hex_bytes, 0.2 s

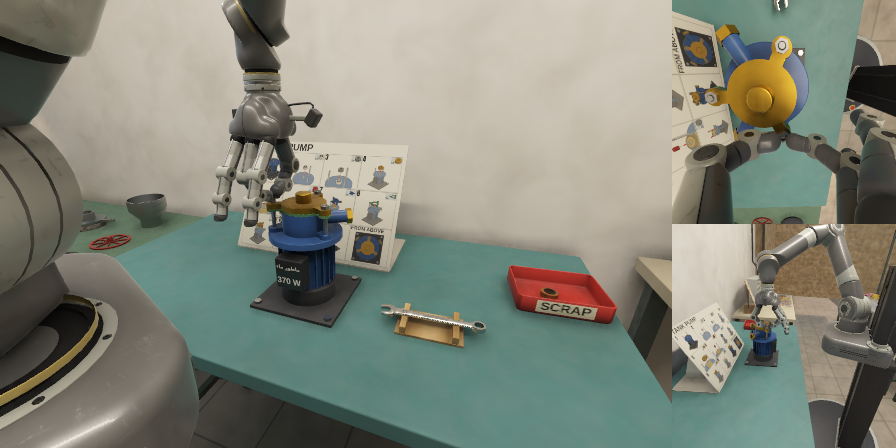R -120 164 565, -1 100 -2, -43 -2 -90, 5, tips 0 -16 158, 30 95 176, 0 12 161, -30 95 176. Camera 371, -1 36 93, 100 2 0

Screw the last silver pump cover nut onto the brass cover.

7FF80080080C8077F2F058007CB81380080080080084680D800800800
